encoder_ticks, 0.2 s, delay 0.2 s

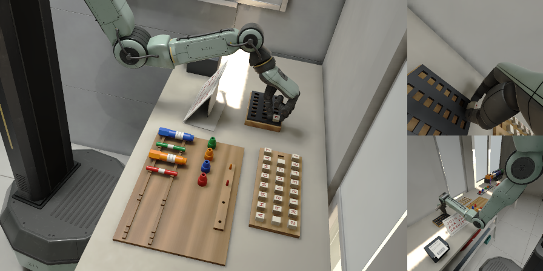R joints -16 22 89 -13 -74 5, 710 139 51, 4 -15 -99, 99 12 2, 5, tips 20 39 149, 21 73 150, 8 54 76, -13 52 67. Torso joints 638. Base. Camera 767 -869 805, -20 72 -67, 93 36 11
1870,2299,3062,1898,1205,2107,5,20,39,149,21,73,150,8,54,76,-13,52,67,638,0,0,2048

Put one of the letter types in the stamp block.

1837,2302,3047,1819,1209,2108,0,22,52,145,23,62,146,8,54,76,-13,52,67,638,0,0,2048
